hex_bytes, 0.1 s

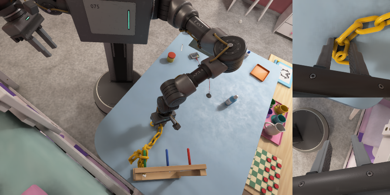R -298 432 396, 38 91 -14, -9 -12 -99, 36. L 144 776 239, 0 99 -16, -93 -6 -37, 28. Base. Camera 793, 8 89 46, 100 -9 0

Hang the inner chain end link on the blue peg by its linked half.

800800800800800800ABB7FF8027E1800800800FFF800800800
